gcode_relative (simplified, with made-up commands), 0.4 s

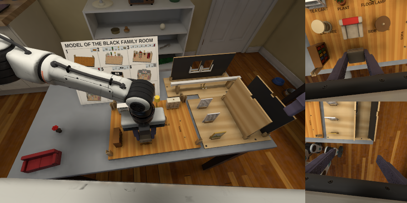R 330 -410 288, 0 0 -100, 5 -100 0, 128. L 332 38 66, 0 0 -100, 16 -99 0, 47. Base. Head 2 54. Camera 143 2 562, 59 2 -81, 3 -100 0

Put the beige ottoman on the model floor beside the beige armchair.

T2 G91 G1 X-0.3 Y-0.7 Z-11.8 A0.0 B0.0 C0.0 S42.8
